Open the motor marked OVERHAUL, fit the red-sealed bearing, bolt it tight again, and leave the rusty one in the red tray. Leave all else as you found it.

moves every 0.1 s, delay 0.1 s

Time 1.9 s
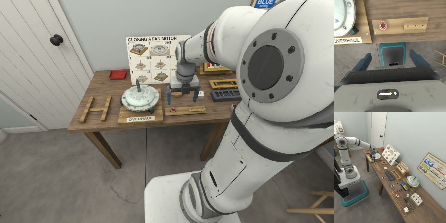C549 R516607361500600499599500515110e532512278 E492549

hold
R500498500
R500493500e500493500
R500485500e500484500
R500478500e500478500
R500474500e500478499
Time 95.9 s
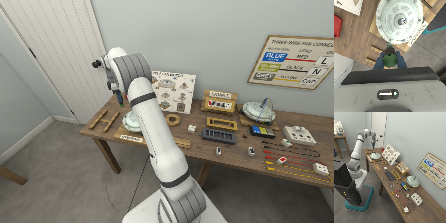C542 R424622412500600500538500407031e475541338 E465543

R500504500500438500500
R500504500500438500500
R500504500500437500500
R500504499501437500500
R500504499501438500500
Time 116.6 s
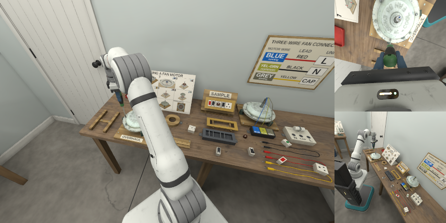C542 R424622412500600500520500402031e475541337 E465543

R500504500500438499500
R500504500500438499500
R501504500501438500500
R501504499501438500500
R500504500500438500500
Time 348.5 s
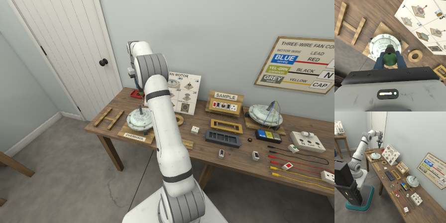C542 R453612433500600500583500556031e487544347 E465543

R479500493500441500500
R480500492501441500500
R481500491501441500500
R483499489501441500500
R484500487500440500500
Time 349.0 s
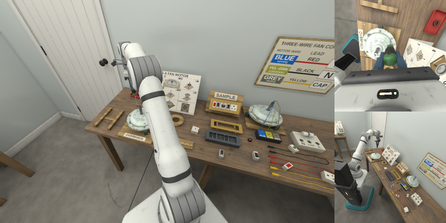C542 R442612429500600500489500599031e482545346 E465543

R486500485500440500500
R488501483500441500500
R489500482501441500500
R490500482501442500500
R491501483500445500500
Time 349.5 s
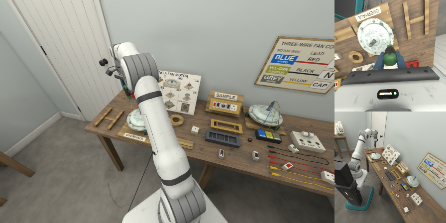C542 R435613421500600500407500536031e480542340 E465543

R492501486500457500500
R495500490500470500500
R497499495500484500500
R499499498500494500500
R500500500
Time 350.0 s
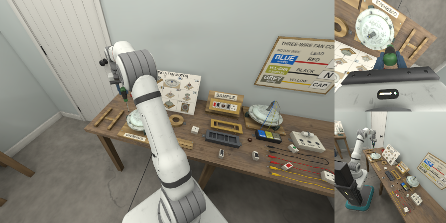C542 R432613415500600500405500470031e479539336 E465543

hold
R500501500
R500506501
R500512502
R500515502
R500514501
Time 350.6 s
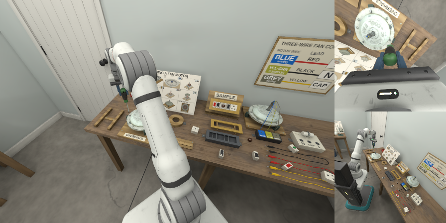C542 R431616415500600500405500468031e479539337 E465543

R500512500
R500510500500504500500
R500506500500523500500
R500505500500544500500
R499505500500555500500
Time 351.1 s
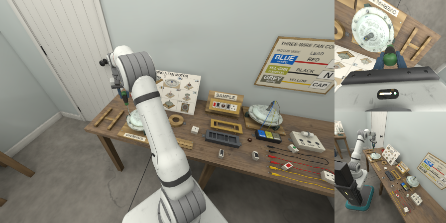C542 R431621416500600500402500481031e478540338 E465543

R499505500499557499500
R499505500499558499500
R500505500499558500500
R500505500499558500500
R500505500499558500500
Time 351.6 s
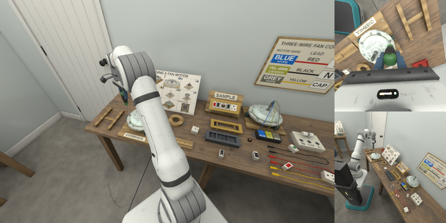C542 R431621416500600501433499574031e478540338 E465543

R499505501499557500500
R500505500499557500500
R500505501499558500500
R500505501499558500500
R500505501499558500500
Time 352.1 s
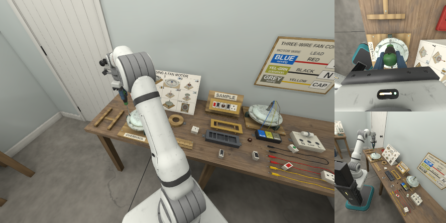C542 R430621416500600501530499595031e478541339 E465543

R500505500499558501500
R500505500499557501500
R500505500499557501500
R500505501499558501500
R500505500499558501500
